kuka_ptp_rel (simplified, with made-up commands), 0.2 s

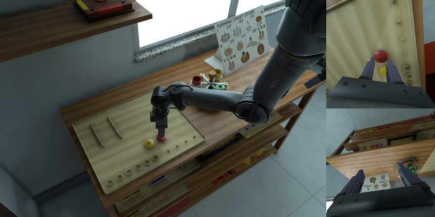R joints -35 19 -16 135 -12 -71 17, 287 -158 272, 40 14 -91, -34 94 0, 94. L joints 7 -4 45 71 25 -72 12, 331 488 63, 0 0 -100, -98 18 0, 34. Torso joints 696. Base. Camera -324 625 923, 67 -15 -73, -22 -98 0

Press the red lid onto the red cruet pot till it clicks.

L: PTP_REL {A1 1.04, A2 0.44, A3 1.09, A4 -3.66, A5 -1.11, A6 2.66, A7 0.42}
